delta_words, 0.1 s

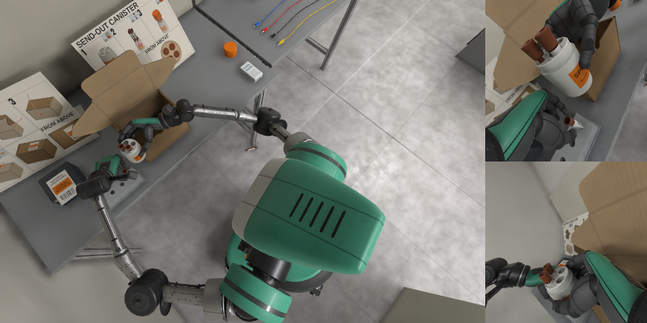R -360 785 318, -44 33 -83, -90 -13 42, 55, tips 14 7 124, 21 77 125, 4 77 125, -13 74 122, -27 75 109. L -414 881 263, 0 100 1, 27 1 -96, 18, tips 16 -24 125, 15 -70 125, 6 -44 74, -10 -40 66, -21 -39 60. Base. Camera 1846, 2 94 33, 100 -2 0

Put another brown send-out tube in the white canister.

R right 0 close 15t502537493i501479496m500492498r500495499l500500500 L tipaway 0 close 9t499492500i500506501m500500500r500500499l500500500
